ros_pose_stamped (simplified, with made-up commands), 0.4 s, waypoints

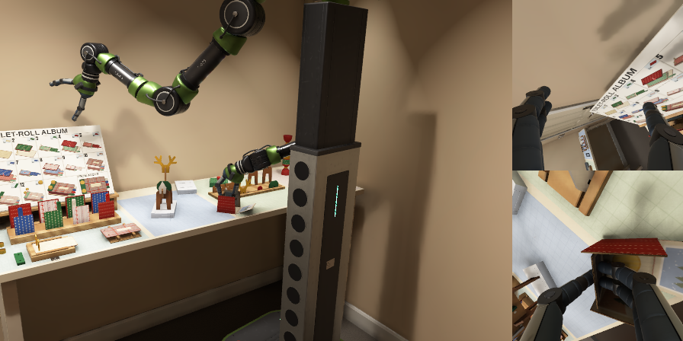R 348 75 56, 33 24 -91, -76 -51 -41, 0, tips 0 -7 143, 12 9 145, -12 9 144. L 709 564 450, 74 40 -54, -47 -26 -84, 126, tips 0 75 145, 12 -74 147, -12 -74 147. Base. Camera -943 1130 641, 69 -67 -27, -69 -73 4
right_pose: {position: {x: 0.3475, y: 0.0748, z: 0.0558}, orientation: {x: -0.865, y: 0.456, z: -0.092, w: 0.187}}
right_gripper: {position: 0.0000}
right_thumb: {thumb_x: 0.0000, thumb_y: -0.0072, thumb_z: 0.1433}
right_index: {index_x: 0.0115, index_y: 0.0085, index_z: 0.1449}
right_middle: {middle_x: -0.0115, middle_y: 0.0086, middle_z: 0.1442}
left_pose: {position: {x: 0.7092, y: 0.5643, z: 0.4498}, orientation: {x: -0.754, y: 0.448, z: -0.246, w: 0.412}}
left_gripper: {position: 0.1261}
left_thumb: {thumb_x: 0.0000, thumb_y: 0.0752, thumb_z: 0.1454}
left_index: {index_x: 0.0115, index_y: -0.0741, index_z: 0.1465}
left_middle: {middle_x: -0.0115, middle_y: -0.0741, middle_z: 0.1465}
base: {forward: 0.0000, left: 0.0000, turn_left: 0.000}

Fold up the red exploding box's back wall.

right_pose: {position: {x: 0.3253, y: 0.0605, z: 0.0351}, orientation: {x: -0.865, y: 0.456, z: -0.090, w: 0.188}}
right_thumb: {thumb_x: 0.0000, thumb_y: -0.0041, thumb_z: 0.1428}
right_index: {index_x: 0.0115, index_y: 0.0063, index_z: 0.1440}
right_middle: {middle_x: -0.0115, middle_y: 0.0070, middle_z: 0.1440}
left_pose: {position: {x: 0.7090, y: 0.5646, z: 0.4500}, orientation: {x: -0.754, y: 0.448, z: -0.246, w: 0.412}}
base: {forward: 0.0000, left: 0.0001, turn_left: 0.000}
